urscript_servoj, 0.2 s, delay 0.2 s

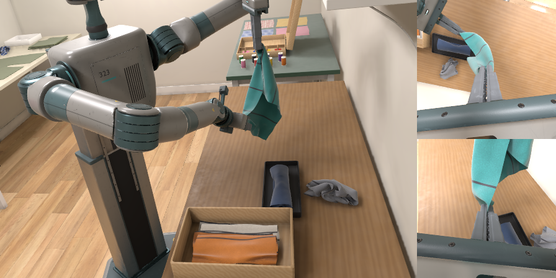R joints 91 -1 -111 109 59 -20 29, 378 306 216, -15 78 -61, 98 19 0, 2. L joints 138 79 -98 128 122 -114 -67, 350 427 472, 0 0 -100, -85 53 0, 3. Torso joints 785. Base. Camera 1211 -605 895, -66 57 -50, 70 70 -13
servoj([1.5808, -0.0153, -1.9325, 1.9101, 1.0267, -0.3506, 0.5149]) # right
rq_move(251) # right
servoj([2.4026, 1.3808, -1.7145, 2.2288, 2.1317, -1.9875, -1.1753]) # left
rq_move(249) # left
set_torso([0.785])
set_base([0.000, 0.000, 0.0000])

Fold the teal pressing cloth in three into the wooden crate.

servoj([1.7586, 0.0258, -2.0126, 1.9722, 1.1914, -0.2673, 0.4658]) # right
rq_move(255) # right
servoj([2.4010, 1.4026, -1.7616, 2.2334, 2.0860, -1.9653, -0.7381]) # left
rq_move(245) # left
set_torso([0.784])
set_base([0.000, 0.000, -0.0004])
